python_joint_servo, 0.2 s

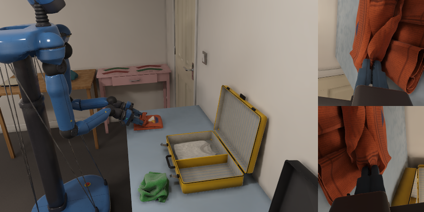R joints -41 -5 100 -48 -56 -30, 519 -16 48, 86 -6 -50, 50 -8 86, 3. L joints -13 -13 108 1 -35 -89, 534 112 48, 84 -20 -50, -49 7 -87, 6. Torso joints 646. Base. Camera 297 -1536 831, 21 89 -40, 97 -24 -4
right.servo_j([-0.715, -0.084, 1.753, -0.831, -0.977, -0.515])
right.gripper.move(0.003)
left.servo_j([-0.218, -0.232, 1.892, 0.022, -0.611, -1.555])
left.gripper.move(0.006)
torso.move(0.646)
base.move(0.000, 0.000, 0.000)

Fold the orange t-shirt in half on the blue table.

right.servo_j([-0.708, -0.082, 1.759, -0.823, -0.979, -0.528])
right.gripper.move(0.015)
left.servo_j([-0.217, -0.225, 1.898, 0.024, -0.624, -1.557])
left.gripper.move(0.016)
